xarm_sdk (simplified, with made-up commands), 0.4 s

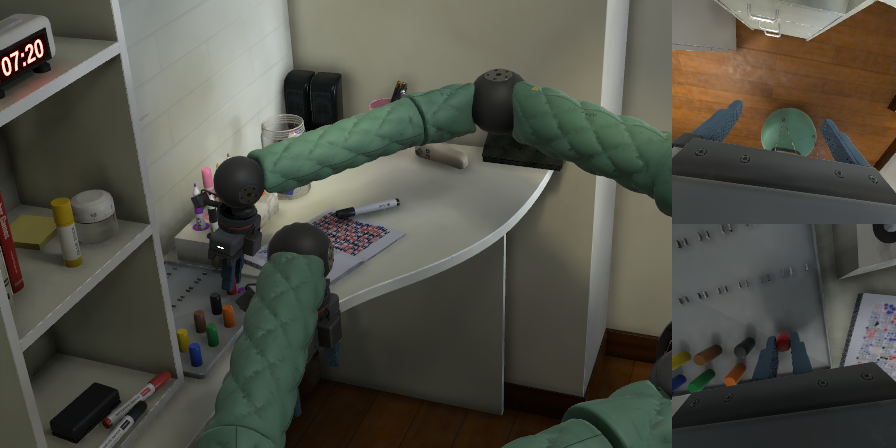R 941 -106 787, 20 1 -98, 7 -100 0, 18. L 613 188 865, 0 0 -100, 0 -100 0, 110. Base. Camera 9 1191 1768, 42 -77 -49, -89 -45 -7
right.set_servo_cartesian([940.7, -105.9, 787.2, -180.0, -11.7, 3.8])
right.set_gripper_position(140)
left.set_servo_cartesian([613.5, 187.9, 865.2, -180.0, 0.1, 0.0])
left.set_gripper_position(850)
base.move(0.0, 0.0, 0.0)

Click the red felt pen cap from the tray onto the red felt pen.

right.set_servo_cartesian([955.4, -127.9, 854.3, -179.9, -11.8, 3.8])
right.set_gripper_position(1)
left.set_servo_cartesian([613.3, 187.9, 865.4, -179.9, 0.1, 0.0])
